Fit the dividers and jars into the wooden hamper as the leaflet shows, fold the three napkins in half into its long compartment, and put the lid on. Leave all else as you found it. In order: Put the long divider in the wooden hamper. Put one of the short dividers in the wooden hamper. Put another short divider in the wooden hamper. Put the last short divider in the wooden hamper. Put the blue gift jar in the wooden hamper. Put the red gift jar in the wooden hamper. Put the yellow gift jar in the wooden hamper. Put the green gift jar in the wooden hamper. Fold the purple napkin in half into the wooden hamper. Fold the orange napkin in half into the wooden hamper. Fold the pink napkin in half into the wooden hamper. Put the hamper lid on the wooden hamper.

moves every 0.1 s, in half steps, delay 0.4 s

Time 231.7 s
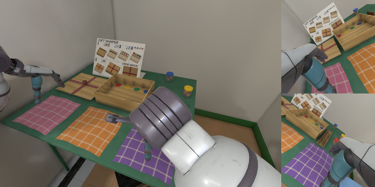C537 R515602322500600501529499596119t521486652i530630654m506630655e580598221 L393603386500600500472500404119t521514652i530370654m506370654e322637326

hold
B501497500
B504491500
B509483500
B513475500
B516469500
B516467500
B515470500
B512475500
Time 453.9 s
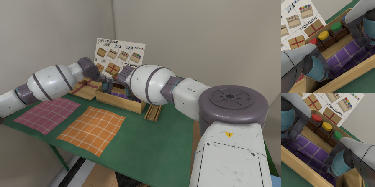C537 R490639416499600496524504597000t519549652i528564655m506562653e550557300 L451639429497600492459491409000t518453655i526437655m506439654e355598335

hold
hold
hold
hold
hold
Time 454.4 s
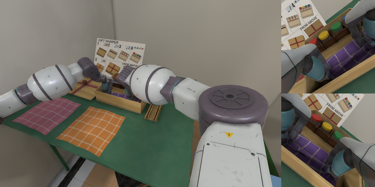C537 R490639416499600496524504597000t519549652i528564655m506562653e550557300 L450639429497600492459491409000t518453655i526438654m506439654e355598335

hold
hold
hold
hold
hold
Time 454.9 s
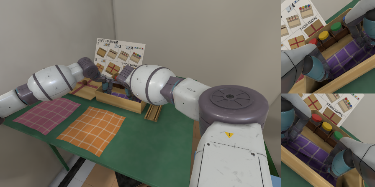C537 R490639416499600496524504597000t519549652i528564655m506562653e550557300 L450639429497600492459491409000t518453655i526438654m506439654e355598335

hold
hold
hold
R502500499 L498498501
R502498499 L498494501
R501492502 L498488501503500501500
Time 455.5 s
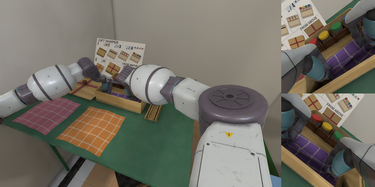C537 R490639416499600496524504597000t519549652i528564655m506562653e550557300 L450639429497600492459491409000t518453655i526438654m506439654e355598335

R501484502 L500482500
R500474500498498501500 L500474500503498498500
R499468498 L501466497503498498500i503519492e491484500
R499462498 L501458497503500498500e489480501
R497456499 L501452497503500498500e489480501
R498450497502500499500 L500450496503500498500t506464486e493482504
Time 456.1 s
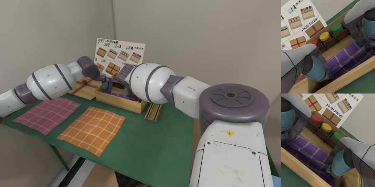C537 R490636416499600496524504597000t519549652i528564655m506562653e550556300 L450637429496600493460492409000t518453655i526437654m506439654e355597335

R498446497 L500446496503502498500
R500446496503502498500 L500444496
R497444495e504464491 L501444497502502499500
R498444497e502462492 L499446498502500499500
R498446497502500499500 L498446497503500498500
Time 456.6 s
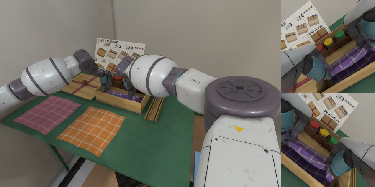C537 R489626416499600496523504597000t519549652i528564655m506562653e551551299 L450626429498600497460496408000t518453655i527438654m506439654e353593336

R498452497 L498454497
R498456497503500501500 L499456498
R499468498 L497468499502500499500
R499482498502502499500 L500480500
R500492500 L500492500
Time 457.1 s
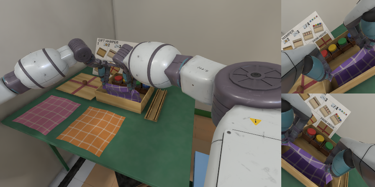C537 R489612414500600498524501597000t519549652i528564655m506562653e552542297 L450612428500600499459499409000t517454655i527439654m506439654e352588337

hold
hold
hold
hold
hold
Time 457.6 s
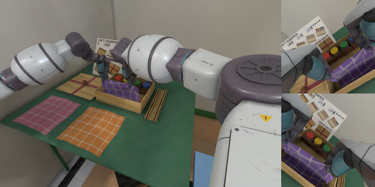C537 R489606414500600500525500597000t519549653i528564655m506562653e553539296 L450606428500600500459500409000t517454655i527439654m506439654e352585337

R498494497 L498494497
R498484492 L499486494500502500500
R496468484 L495468487
R493454479 L493454479
R490440474500502500500 L490440474e488470502
R489432469 L490432471500502500500e488466502
R488430466 L489430469e487466501
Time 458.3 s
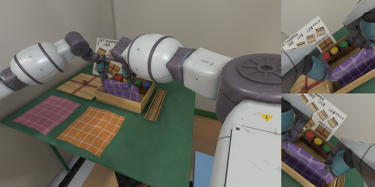C537 R489605413500600500525500597000t519549652i528564655m506562653e553538296 L450605427500600500459500409000t517454655i527439654m506439654e351585337

R489432465498502501500 L489432467498504501500
R488438459 L490436462
R490444450 L492444454
R492454440499502498500 L495456443500502500500
R497464433 L498466435
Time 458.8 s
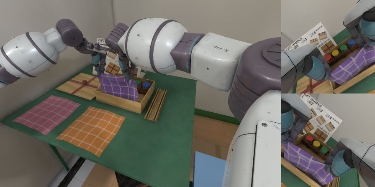C537 R486591407500600500526499597000t519549653i528564655m506562653e555530292 L448591421500600500458501409000t517454655i527439654m506439654e348579337

R507476432e535474460 L507476432
R523488434498502501500 L523486434
R545498445 L545500445e518494508
R561508458 L562508460e533496514
R573514470 L571514471e547500517
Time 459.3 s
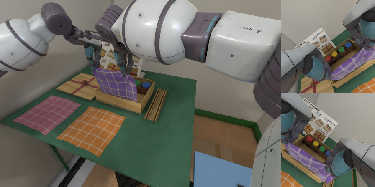C537 R484578393501600501528499596000t519549653i528564655m506562653e560522286 L446578408500600501456501410000t517454655i527439654m506439654e344575336

R574518477 L573516475498502501500e554504518
R572516478 L573516475e555504517
R570516474 L571516476e554506515
R572516473 L570514474e554502515
R572516473 L570514474
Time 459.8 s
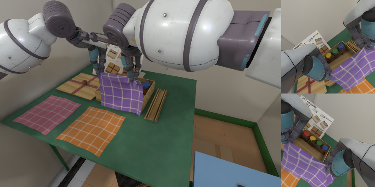C537 R496577381500600500529500596000t519549653i528564655m506562653e572521274 L458577396500600500456500410000t517454655i527439654m506439654e349574338

R573516475 L573516475
R571514476 L571516476
R570514477e536514450 L567516476
R565514477e531510453 L563514478
R555510480 L555510480
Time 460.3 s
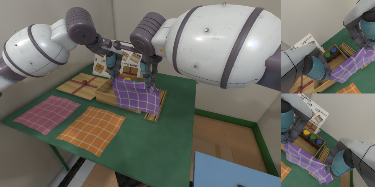C537 R514581375500600500529500596000t519549653i528564655m506562653e584526263 L476581390500600500455500411000t517454655i527439654m506439654e362575342

R546510483 L547510482
R539508487 L538508486
R531508489 L529508490
R519504494 L519504494
R511502496 L511502496
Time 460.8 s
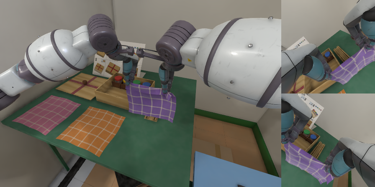C537 R529584370500600500529500596000t519549653i528564655m506562653e593530251 L491585385500600500455500411000t517454655i527439654m506439654e376576345

hold
hold
L500500500
hold
hold
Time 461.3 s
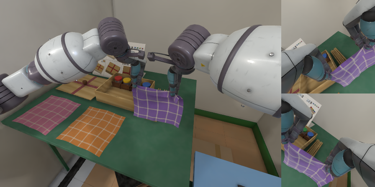C537 R538586367500600500529500596000t519549653i528564655m506562653e596532246 L500586382500600500455500411000t517454655i527439654m506439654e382577345

hold
hold
hold
hold
hold
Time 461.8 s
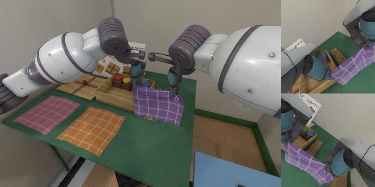C537 R538586367500600500529500596000t519549653i528564655m506562653e597532246 L500586382500600500455500411000t517454655i527439654m506439654e382577345

hold
hold
R500506500 L500506500
R501514497 L499514498
R499526494 L498530497e487510498
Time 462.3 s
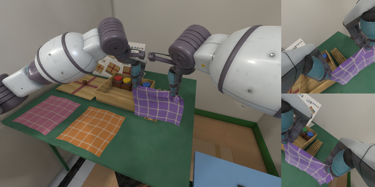C537 R538586367500600500529500596000t519549653i528564655m506562653e596532246 L500586382500600500455500411000t517454655i527439654m506439654e382577345

R497536490 L495540491
R491544480 L491546480
R487548468 L487548468
R485548460e511514482 L485548460
R483546457e512510480 L483546457
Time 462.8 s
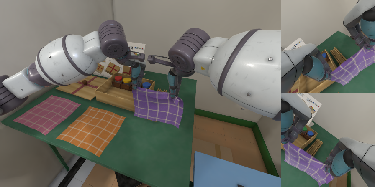C537 R538589367500600500529500596000t519549653i528564655m506562653e597533246 L500589382500600500455500411000t517454655i527439654m506439654e382578345

R483544457 L483546457
R483546457 L481544458
R484548459 L481546458
R484546459 L484546459
R483544457 L484546459
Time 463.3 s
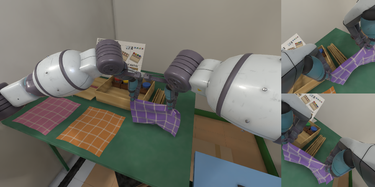C537 R535600359500600500529500596000t519549653i528564655m506562653e599537242 L497601374500600500455500411000t517454655i527439654m506439654e376585343

R483544457 L483546457e479522491
R483546457 L481544458e476520490
R481544458 L481544458e480524488
R483546457 L483544457e481526487
R483546457 L483546457e481526487
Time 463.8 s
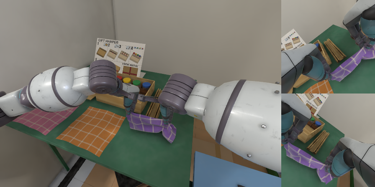C537 R531611348500600500529500596000t519549653i528564655m506562653e602542238 L493612363500600500455500411000t517454655i527439654m506439654e370593340

R484544459 L484544459e481524487
R483542457 L483544457e481526487
R481540454 L481540454e483524487
R480536452 L480536452e483522487
R481534454 L480532456e481520487
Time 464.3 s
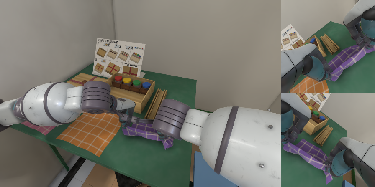C537 R526623338500600500529500596000t519549653i528564655m506562653e604548235 L488623353500600500455500411000t517454655i527439654m506439654e365599337

R486534462 L484534463e487520489
R494532485502500499500 L494532485502500499500
R504530507503498498500 L502530508
R508528518e499510507 L505528518503500498500
R506524515502500499500e499508507 L506524515
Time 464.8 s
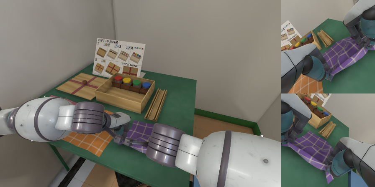C537 R522633326500600500529500596000t519549653i528564655m506562653e605552233 L484633341500600500455500411000t517454655i527439654m506439654e360605334

R502516508e498504508 L502516508
R501510502503500501500t506526490i500480492e500502500 L501514502502500499500t507464486i502516493
R502508499t504514495i501492496m500503500 L499510498t506477492i502507497m500499498
R502506495t502491500i499513500m500513501 L499508494t505504498i503483502m500484500
R502502495t501476500i499530501m499528502 L501504493t505518499i502472501m500470502
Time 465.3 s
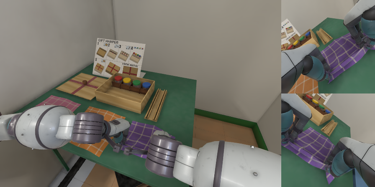C537 R522640327501600502528498596000t519549653i528564655m506562653e605556234 L484640342501600502455503411000t517454655i527439654m506438654e358609332

R499500494t502470501i499527499m500524501 L498502492t504527499i502474500m501476501
R496500493t500480501i499521499m500516501 L496500493t502526499i501479498m501485499
R496500493t500493500i498510499m500507500 L497502495t500520499i501491499m500494499
R497500495i500502500 L497500495t500513499i500497500
R499500494 L499500494
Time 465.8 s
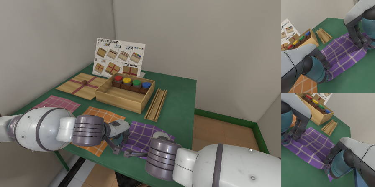C537 R522641326501600503528497596014t521541653i530575655m506576654e605556233 L484642341502600503455504411012t521456653i529425655m505422655e358610331

R496500493i500498500 L498500492t500504500i500501500
R496500493 L498500492t500492501i500503500m500502500
R497500495 L496500493t500480500i500508499m500505499
R499500494 L497500495t501471497i500514498m500508498
R499500494 L497500495t501474495i500513497m500508498
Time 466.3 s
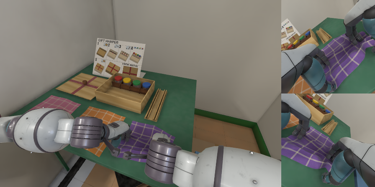C537 R521641325501600503528497596051t521523653i530594654m506593655e606556233 L483642339502600503455504411060t522486652i530406655m506407654e357610331

R497500495 L497500495t501488498i500507499m500506500
R497498495 L497500495t500501501i500501500
R496498493 L497500495t499506503i500498502m500502501
R496500493 L498500492t499506502m500502500
R496500493 L498500492t499513502i500492502m500494501
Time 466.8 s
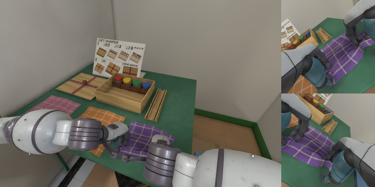C537 R521641323501600503528497596051t521522653i529594654m506593655e606557232 L482642338502600503455504411023t523460650i530419653m506414653e357610331

Lt499514502i500488501m500489501
Lt500513501i500486500m500487501
Li500493500m500494500
Lt500505500i500498500m500499500
Li500501500m500502500
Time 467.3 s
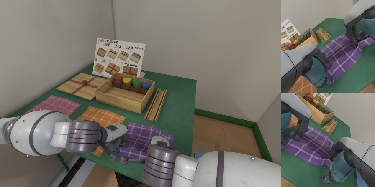C537 R520641321501600503528497596051t521522653i529594654m506593655e606557232 L482641336502600503455504411027t522465652i530418654m506416654e357611331

hold
Lt500502500
hold
R500498500t500496500i500504500m500504500 L500498500t500505500i500497500m500497500
R500494500t500493500i500507500m500507500 L500494500t500507500i500493500m500493500
R501486502t500491500i500509500m500509500 L500484500t500508500i500491500m500491500e504486507
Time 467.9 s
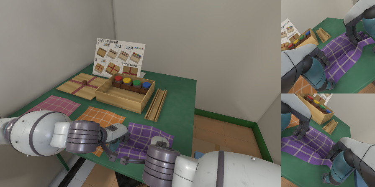C537 R520641321501600503528497596051t521522653i529594654m506593655e606557232 L482641336502600503455504411051t521478653i530407655m506406655e357611331

R501474502 L501474502
R505466504500502500500 L503466505
R514464508 L508462514498498501500
R525468516497504499500 L515466522498496501500
R536478523497506499500e503480489 L523478528498494501500
R540490526497508502500 L525490532497492502500
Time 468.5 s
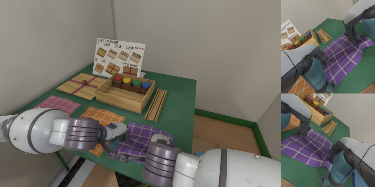C537 R520637321501600503528497596069t521514653i530603654m506603655e606556231 L482638336502600503455504411069t521487653i530398655m506397655e357609332

R544494528498508501500 L526492534497492502500
R540494526498506501500 L525492532498494501500
R536494523498506501500 L523492528500494500500e526488510
R529494518 L516494523500494500500
R520496512500504500500 L512496516
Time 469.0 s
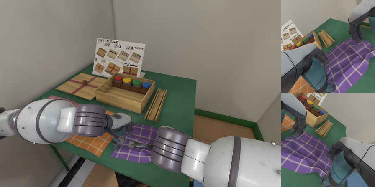C537 R527631326500600501533499595070t521513653i530603654m506603654e607552229 L486632342501600501460501409070t521487653i530397655m506397655e363606334

R513498507 L508498509
L502498503500500500500
L500500500
hold
hold
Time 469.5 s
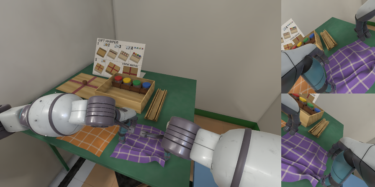C537 R534630331500600500536500593070t521513653i530603654m506603654e607552227 L490630348500600500463500407070t521487653i530397655m506397655e369604337

R499502503496500500500 L501500502498500501500
R497504504494500501500 L499502503495500503500
R498506508490498503500 L499506507491502505500
R496508509487498505500 L499510510488502507500
R494510515482498508500 L501512513483502507500
R493512516480498509500e487486535 L501514513479504507500e505498502
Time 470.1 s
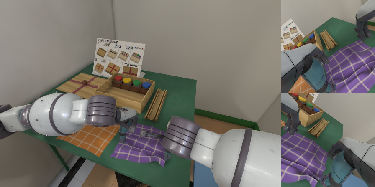C537 R535630331500600500537500593070t521513653i530603654m506603654e607552227 L491630348500600500463500407070t521487653i530397655m506397655e369604337

R494512517480498509500 L499516514477504508500
R493512516480498509500 L499514514480504509500
R495518512483498507500 L500518509483502507500
R498520508489498504500 L501520506489502504500
R497520504494500501500 L500520504495500503500
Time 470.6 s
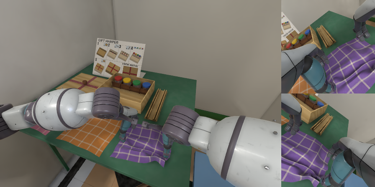C537 R534632333496599489535512593070t521513653i530603654m506603654e605550233 L490632350495599489462488408070t521487653i530397654m506397655e371604337

R498516501 L499516503
R500512500 L498510501
R502508499 L500508500500500500500
R502502503 L501502502
R503502505 L502502503
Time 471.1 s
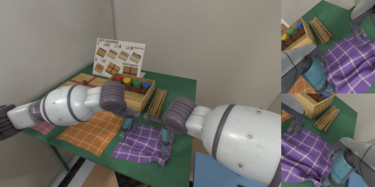C537 R532637335491596474533527591070t521513653i530603654m506603654e603550239 L490637352489596475461472412070t521487653i530397654m506397655e373604337

R506502510 L503502510
R508500514 L505502513i500499500
R508500518 L506502515m500499500
R507502521 L507500517
R509502520 L507500517i500497500
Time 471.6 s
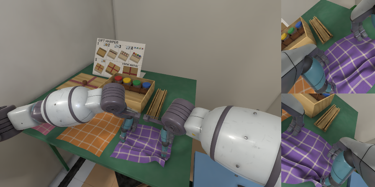C537 R532638336491596474533527590069t521513653i530603654m506603654e603551240 L490639352489596475461472412070t521487653i530398654m506397655e373605337

R509500520 L508502518
R509500520e493492513 L509502516
R507502521i501502501 L507502517
R509502520i501503501 L507502517
R508502518i500501500 L506502515
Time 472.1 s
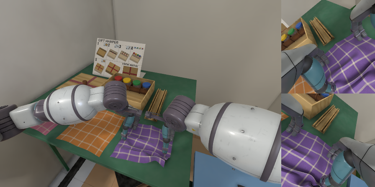C537 R534638340491596474533527590069t521513653i530602654m506603654e602551242 L491639356489596475461472412070t521487653i530397654m506397655e375605337

R509502516 L505502513
R505502513 L504502511
R504502507 L502502508i500497501
Ri500503500
hold
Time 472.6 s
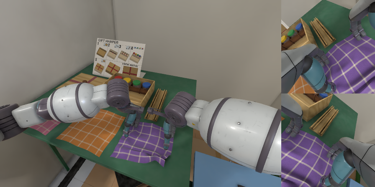C537 R536638345491596474533527590070t521513653i530602655m506603654e601550245 L493639360489596475461472412070t521487653i530398654m506397655e377604338

Ri500503500 L500502500i500495500
hold
R500500500 L500500500
R500498500 L499498498500500500500
R496492497503500498500i500503500 L497492495503500498500i500496499
R493484492508498498500 L494486490507498496500
R488482484511498496500t500504500i500496500m500496500 L488484484511498496500t500496500i500502500m500504500e480494502
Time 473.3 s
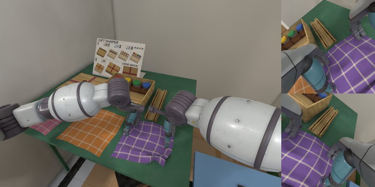C537 R537638346491596474533527590070t521513653i530603654m506603654e600550245 L493639361489596475461473412070t521488653i530398655m506397655e377604338

R484486477515498494500t500506500i500495500m500495500 L485486474515498494500t500495500i500505500e472498500
R482494471519498494500i500495500m500495500 L484494468518498492500i500506500m500504500e468504495
R481500470521496493500t500504500i500495500m500496500 L483502466520498491500i500505500
R481506467519496494500t500501500i500498500m500499500 L483508466520498491500t500498500i500501500
R482510469519498494500t501510499i500493499m500497499e510508474 L484510468518498492500t500493500i500504500m500503500
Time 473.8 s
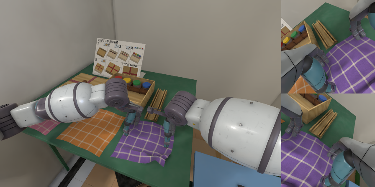C537 R536636345493597479532522592070t521513653i530605654m506602655e601550243 L492636360491597479462477411071t521487653i530394654m506397655e375603338

R486516476516498496500t500501500i500498500m500499500e507512480 L487514473515498494500t500500501i500501500m500500499
R489522485510498497500t500505500i500496500m500497500 L492522482508498498500t500502500m500499500
R496524493t499496501i500501501m500501501 L496524493503498498500
R498524497502500499500m500501500 L499526498
R499518498 L500518500
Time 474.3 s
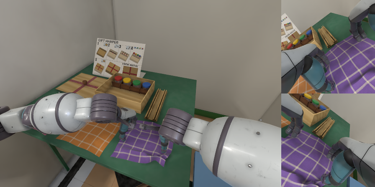C537 R532636338499600496531504595056t522521653i530597654m506597654e604552235 L489636352499600496462496408059t522481653i530400654m506402655e366606335

R499510498 L499510498
R500504500
Rt501499500
Rt501498500 Lm500501500
hold
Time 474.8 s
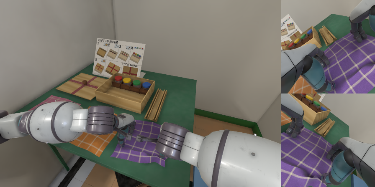C537 R530641336500600501530499595055t521521653i530596655m506596655e605555235 L488641350500600500463501407061t521483653i530401654m506401655e364609333

L500504500m500502500
Rt500501500i500497500m500498500 Lt500498500i500502500
Rt500505500i500494500m500495500 Lt500495500i500505500m500505500
hold
Ri500493499m500495500 Li500505500
Rt500504500i500493499m500495500 Lt500496500i500505500m500505500
R501504497t500504500i500494500m500495500 Lt500496500i500505500m500505500
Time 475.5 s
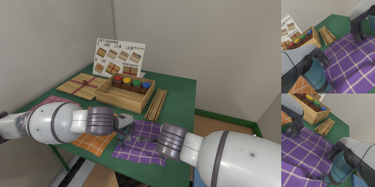C537 R530641336500600501530499595054t521521653i530595655m506595654e605556235 L488642350501600501463501407061t521482653i530402654m506400654e364609333

Rt500504500i500496500m500495500 Lt500496500i500505500m500505500
Rt500504500i500495500m500495500 Lt500495500i500505500m500505500
Rt500505500i500494500m500495500 Li500505500m500505500
Rt500505500i500495500m500495500 Lt500495500i500505500m500505500
Rt500506500i500495500m500495500 Lt500495500i500505500m500505500
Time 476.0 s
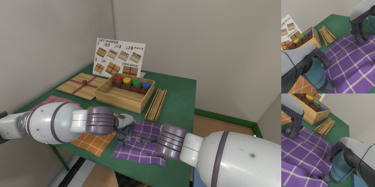C537 R530641336500600501530499595040t521527653i530587655m506587654e605556235 L488642350500600501463501407051t521479653i530411654m506405655e364609333

Rt500507500i500494500m500495500 Lt500494500i500505500m500505500
Rt500508499i500495500m500495500 Lt500494500i500505500m500505500
Rt500509499i500494500m500495500 Lt500493500i500505500m500505500
R502506503t500509499i500494500m500495500 Lt500492499i500505500m500506500
Ri500494500m500495500 Lt500497499i500505500m500506500
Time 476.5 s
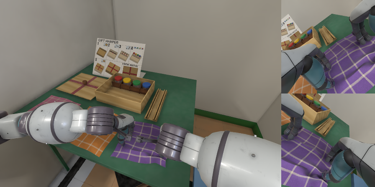C537 R530641336500600500530500595030t521529654i530580655m506579655e605556234 L488642350500600500463501407041t521475654i530418655m506411655e364609333

Rt500508500i500494500m500494500 Li500505500m500506500
Rt500509500i500494500m500494500 Li500506500m500506500
Rt500510499i500494500m500494500 Li500506500m500506500
Rt500513498i500493499m500494499 Li500506500m500501499
Rt500513498i500494499m500493499 Li500506500
